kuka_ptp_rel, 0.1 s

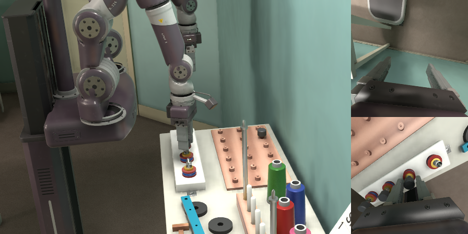R joints 8 3 30 131 -1 16 -165, 286 -220 69, -1 0 -100, -38 -93 0, 35. L joints 23 7 26 111 0 36 -23, 357 314 121, 0 0 -100, 0 100 0, 94. Torso joints 666. Base. Camera 198 -1622 776, 4 91 -41, 99 -8 -7

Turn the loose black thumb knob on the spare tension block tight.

; hold
